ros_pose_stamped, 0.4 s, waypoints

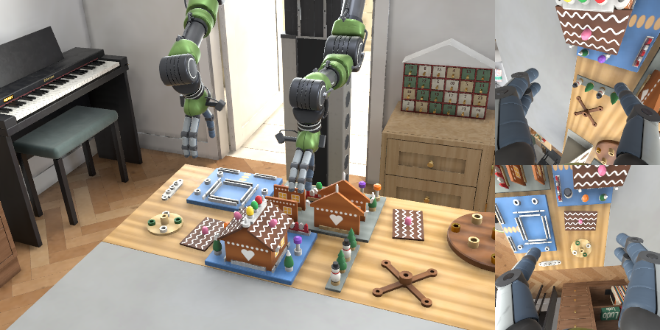R 692 -69 294, 3 2 -100, 100 3 3, 113, tips 0 -66 146, 12 64 147, -12 64 147. L 720 229 227, 48 2 -87, -87 -7 -48, 113, tips 0 66 146, 12 -64 147, -12 -64 147. Base. Camera 1863 635 951, -79 -39 -48, -41 91 -7
right_pose: {position: {x: 0.6919, y: -0.0692, z: 0.2945}, orientation: {x: 0.696, y: 0.718, z: 0.020, w: 0.003}}
right_gripper: {position: 0.1126}
right_thumb: {thumb_x: 0.0000, thumb_y: -0.0657, thumb_z: 0.1461}
right_index: {index_x: 0.0115, index_y: 0.0640, index_z: 0.1472}
right_middle: {middle_x: -0.0115, middle_y: 0.0640, middle_z: 0.1472}
left_pose: {position: {x: 0.7204, y: 0.2290, z: 0.2269}, orientation: {x: -0.708, y: 0.660, z: -0.177, w: 0.177}}
left_gripper: {position: 0.1129}
left_thumb: {thumb_x: 0.0000, thumb_y: 0.0658, thumb_z: 0.1459}
left_index: {index_x: 0.0115, index_y: -0.0642, index_z: 0.1470}
left_middle: {middle_x: -0.0115, middle_y: -0.0642, middle_z: 0.1470}
base: {forward: 0.0000, left: 0.0000, turn_left: 0.000}

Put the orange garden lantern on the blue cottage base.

right_pose: {position: {x: 0.6963, y: -0.0702, z: 0.2953}, orientation: {x: 0.692, y: 0.721, z: 0.028, w: 0.009}}
right_gripper: {position: 0.0795}
right_thumb: {thumb_x: 0.0000, thumb_y: -0.0478, thumb_z: 0.1454}
right_index: {index_x: 0.0115, index_y: 0.0461, index_z: 0.1465}
right_middle: {middle_x: -0.0115, middle_y: 0.0461, middle_z: 0.1465}
left_pose: {position: {x: 0.7100, y: 0.2436, z: 0.2330}, orientation: {x: -0.744, y: 0.616, z: -0.180, w: 0.186}}
left_gripper: {position: 0.0812}
left_thumb: {thumb_x: 0.0000, thumb_y: 0.0488, thumb_z: 0.1459}
left_index: {index_x: 0.0115, index_y: -0.0474, index_z: 0.1469}
left_middle: {middle_x: -0.0115, middle_y: -0.0474, middle_z: 0.1469}
